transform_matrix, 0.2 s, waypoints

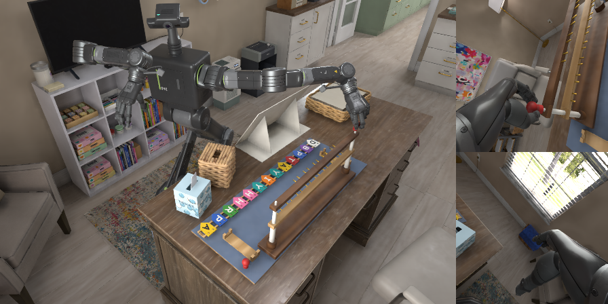R 429 76 1149, 0 0 -100, 100 0 0, 96, tips 15 -12 123, 21 106 124, 4 106 125, -13 107 122, -28 104 102. L -3 868 1071, -8 30 -95, -84 -53 -10, 17, tips 15 -31 124, 23 -61 125, 6 -66 125, -10 -42 56, -22 -42 51. Base. Camera 1261 887 1838, -70 -35 -62, -43 90 -1
right matrix: -0.001 1.000 -0.003 0.429 1.000 0.001 -0.004 0.076 -0.004 -0.003 -1.000 1.149; gripper: 0.096; thumb: 0.015 -0.012 0.123; index: 0.021 0.106 0.124; middle: 0.004 0.106 0.125; ring: -0.013 0.107 0.122; little: -0.028 0.104 0.102
left matrix: 0.531 -0.843 -0.083 -0.003 -0.792 -0.529 0.304 0.868 -0.301 -0.096 -0.949 1.071; gripper: 0.017; thumb: 0.015 -0.031 0.124; index: 0.023 -0.061 0.125; middle: 0.006 -0.066 0.125; ring: -0.010 -0.042 0.056; little: -0.022 -0.042 0.051
base: 0.000 0.000 0.000

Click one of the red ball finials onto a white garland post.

right matrix: -0.001 1.000 -0.003 0.429 1.000 0.001 -0.005 0.076 -0.005 -0.003 -1.000 1.149
left matrix: 0.532 -0.843 -0.083 -0.004 -0.792 -0.530 0.302 0.869 -0.299 -0.095 -0.950 1.066; gripper: 0.000; thumb: 0.016 -0.042 0.121; index: 0.022 -0.057 0.124; middle: 0.007 -0.058 0.122; ring: -0.010 -0.043 0.056
